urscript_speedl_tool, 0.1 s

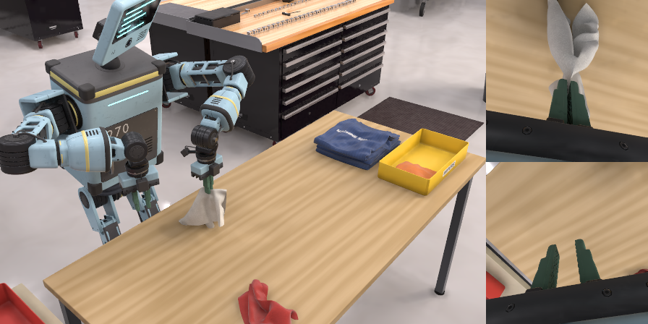R -332 898 1269, -1 100 1, 89 0 46, 24. L -142 973 1462, 1 100 0, 65 -1 76, 3. Base. Camera 1138, -1 51 86, 100 2 0

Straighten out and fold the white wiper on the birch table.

speedl(in_tool([0.000, 0.000, 0.000, 0.00, 0.00, 0.00]), a=5) # right
rq_move(200) # right
speedl(in_tool([-0.065, -0.002, 0.081, 0.00, 0.00, 0.00]), a=5) # left
rq_move(244) # left
set_base([0.000, 0.000, 0.00])
